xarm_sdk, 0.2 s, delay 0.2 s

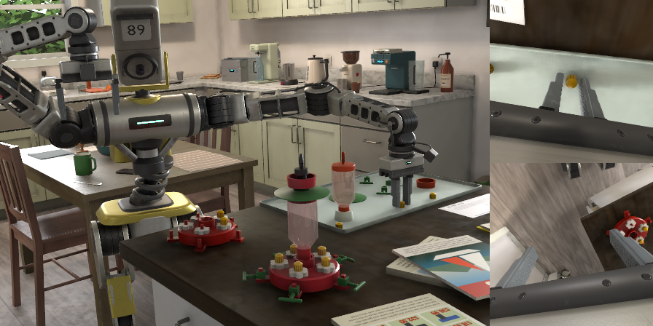R 291 -178 305, 0 0 -100, 0 100 0, 110. L 468 563 21, 0 0 -100, 14 -99 0, 25. Base. Camera 1742 -346 486, -91 34 -22, 36 93 -5
right.set_servo_cartesian([290.8, -177.9, 304.7, 179.9, 0.1, 180.0])
right.set_gripper_position(850)
left.set_servo_cartesian([468.2, 563.2, 20.6, -179.9, -0.2, 7.9])
left.set_gripper_position(191)
base.move(0.0, 0.0, 0.0)

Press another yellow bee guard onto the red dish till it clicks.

right.set_servo_cartesian([290.9, -177.9, 304.7, 179.9, 0.1, 180.0])
left.set_servo_cartesian([468.1, 562.9, 18.6, -179.9, -0.2, 7.9])
left.set_gripper_position(52)
